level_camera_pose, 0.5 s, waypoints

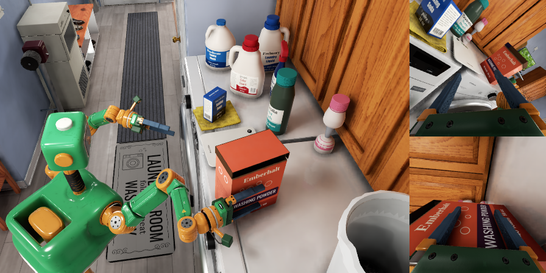R 151 773 529, 89 2 46, -2 100 0, 80. L -138 792 835, 95 10 -29, -9 -82 -57, 80. Camera 2240, 0 70 71, 100 1 0
R538693382589502546498600500080 L466698459595510471491418443080

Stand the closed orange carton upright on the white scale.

R530694395591502542498600500080 L482694446597501474493404472080
